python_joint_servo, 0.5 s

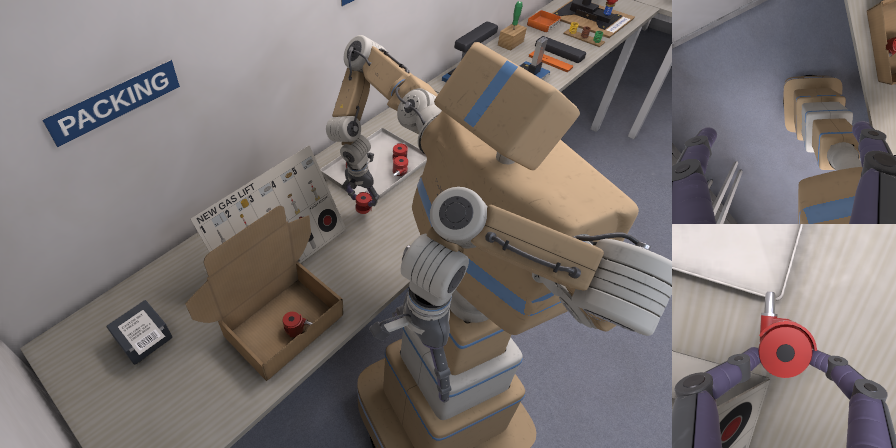R joints 41 94 -92 130 -55 -28 -5, 86 -478 89, -13 -9 -99, -56 83 0, 42, tips 0 -28 145, 0 30 146. L joints 152 25 -118 101 -84 53 -115, 334 237 495, 0 0 -100, 0 -100 0, 126, tips 0 75 146, 0 -74 147. Torso joints 564. Base. Camera 602 569 1276, -25 -62 -74, -91 41 -4
right.servo_j([0.723, 1.644, -1.598, 2.268, -0.961, -0.492, -0.089])
right.gripper.move(0.042)
right.move_thumb(0.000, -0.028, 0.145)
right.move_index(0.000, 0.030, 0.146)
left.servo_j([2.649, 0.431, -2.065, 1.767, -1.464, 0.925, -2.005])
left.gripper.move(0.126)
left.move_thumb(0.000, 0.075, 0.146)
left.move_index(0.000, -0.074, 0.147)
torso.move(0.564)
base.move(0.000, 0.000, 0.000)

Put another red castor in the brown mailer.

right.servo_j([1.119, 1.134, -1.738, 2.334, -1.409, -0.474, 0.457])
right.gripper.move(0.027)
right.move_thumb(0.000, -0.006, 0.138)
right.move_index(0.000, -0.003, 0.134)
left.servo_j([2.649, 0.433, -2.062, 1.771, -1.464, 0.924, -2.001])
